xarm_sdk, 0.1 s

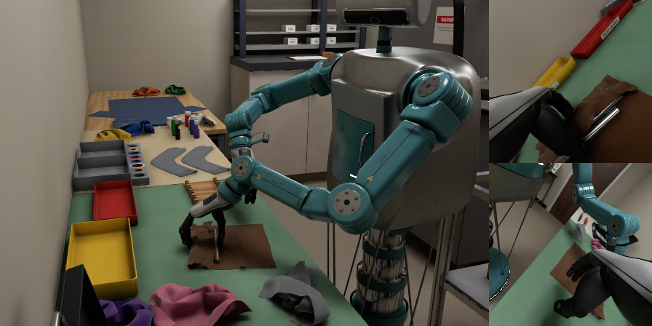R 371 -144 72, 1 4 -100, 15 99 4, 50, tips 15 14 124, 21 79 125, 4 79 125. L 535 -1 20, 4 -1 -100, -98 19 -4, 62, tips 15 -7 125, 21 -84 125, 4 -84 125. Base. Camera 749 1102 589, -27 -91 -31, -96 28 0
right.set_servo_cartesian([371.5, -144.2, 72.4, 177.9, 0.0, 171.4])
right.set_gripper_position(441)
right.move_thumb(14.9, 14.4, 124.4)
right.move_index(21.2, 79.1, 125.2)
right.move_middle(4.3, 79.4, 125.2)
left.set_servo_cartesian([535.3, -0.8, 20.1, -177.6, -0.1, -101.0])
left.set_gripper_position(545)
left.move_thumb(15.2, -7.3, 124.8)
left.move_index(20.9, -83.6, 125.4)
left.move_middle(4.1, -84.2, 125.0)
base.move(0.0, 0.0, 0.0)

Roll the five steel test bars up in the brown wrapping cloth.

right.set_servo_cartesian([371.8, -144.2, 72.2, 177.9, 0.0, 171.4])
right.set_gripper_position(445)
right.move_thumb(15.0, 14.2, 124.4)
right.move_index(21.1, 78.8, 125.2)
right.move_middle(4.3, 78.8, 125.2)
left.set_servo_cartesian([535.9, -0.7, 16.7, -179.7, 0.0, -101.0])
left.set_gripper_position(389)
left.move_thumb(16.2, -23.3, 123.3)
left.move_index(20.9, -73.6, 124.4)
left.move_middle(4.1, -76.1, 124.0)
